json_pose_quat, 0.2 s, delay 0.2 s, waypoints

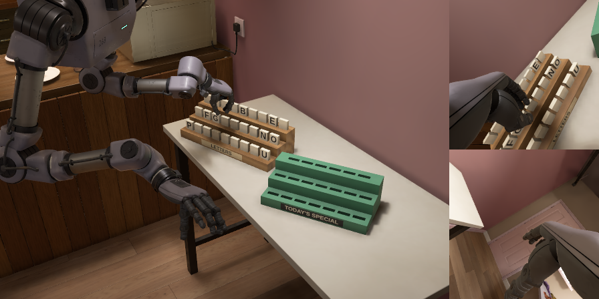R 422 -326 214, 38 -48 -79, 86 -13 49, 96, tips 15 -12 123, 26 105 124, 5 106 125, -16 106 122, -40 102 103. L 261 346 177, -8 18 -98, -72 -69 -7, 17, tips 15 -31 124, 22 -63 125, 5 -63 125, -11 -40 66, -27 -38 59. Base. Camera 756 -1142 965, -27 81 -52, 96 29 -4
{"right": {"position": [0.422, -0.326, 0.214], "rotation": [0.324, 0.751, 0.575, 0.006], "gripper": 0.096, "thumb": [0.015, -0.012, 0.123], "index": [0.026, 0.105, 0.124], "middle": [0.005, 0.106, 0.125], "ring": [-0.016, 0.106, 0.122], "little": [-0.040, 0.102, 0.103]}, "left": {"position": [0.261, 0.346, 0.177], "rotation": [0.067, -0.916, 0.390, 0.072], "gripper": 0.017, "thumb": [0.015, -0.031, 0.124], "index": [0.022, -0.063, 0.125], "middle": [0.005, -0.063, 0.125], "ring": [-0.011, -0.040, 0.066], "little": [-0.027, -0.038, 0.059]}, "base": [0.000, 0.000, 0.000]}

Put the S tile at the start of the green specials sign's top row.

{"right": {"position": [0.422, -0.327, 0.214], "rotation": [0.320, 0.751, 0.578, 0.008]}, "left": {"position": [0.225, 0.377, 0.107], "rotation": [0.092, -0.970, 0.217, 0.053], "middle": [0.005, -0.062, 0.125]}, "base": [0.001, 0.000, -0.001]}
